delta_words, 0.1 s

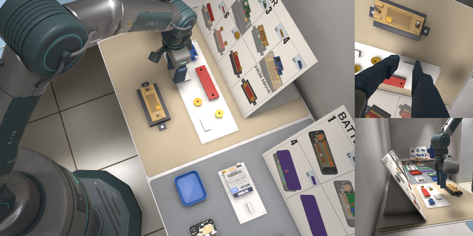R -32 960 508, -7 100 -2, -38 0 92, 35. Camera 1033, -2 94 34, 100 2 0

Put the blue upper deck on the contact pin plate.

R right 15 down 3 away 25 tipaway 2 ccw 28 tipleft 4
